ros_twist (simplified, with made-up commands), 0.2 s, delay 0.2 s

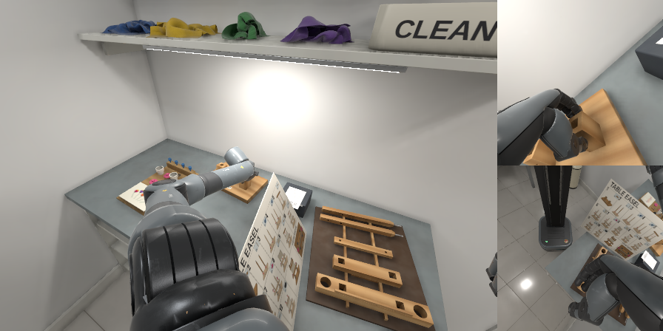R 555 35 345, 41 -41 -81, -62 53 -58, 31, tips 17 23 123, 26 70 125, 6 70 125, -15 70 121. L 363 807 75, -6 14 -99, -71 -70 -6, 34, tips 10 -25 122, 26 -73 125, 6 -78 125, -14 -66 121. Base. Head 68 35. Camera 84 83 703, 30 76 -58, 93 -37 0

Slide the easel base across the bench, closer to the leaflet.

right_twist: {linear: {x: 0.000, y: 0.000, z: 0.000}, angular: {x: 0.00, y: 0.00, z: 0.00}}
right_gripper: {position: 0.031}
right_thumb: {thumb_x: 0.000, thumb_y: 0.000, thumb_z: 0.000}
right_index: {index_x: 0.000, index_y: 0.000, index_z: 0.000}
right_middle: {middle_x: 0.000, middle_y: 0.000, middle_z: 0.000}
right_ring: {ring_x: 0.000, ring_y: 0.000, ring_z: 0.000}
left_twist: {linear: {x: -0.044, y: -0.050, z: -0.004}, angular: {x: 0.01, y: 0.01, z: 0.04}}
left_gripper: {position: 0.019}
left_thumb: {thumb_x: 0.011, thumb_y: -0.002, thumb_z: -0.002}
left_index: {index_x: 0.000, index_y: 0.000, index_z: 0.000}
left_middle: {middle_x: 0.000, middle_y: 0.005, middle_z: 0.000}
left_ring: {ring_x: 0.000, ring_y: 0.000, ring_z: 0.000}
cmd_vel: {linear: {x: 0.000, y: 0.000}, angular: {z: 0.00}}
head: {pan: 0.00, tilt: 0.00}
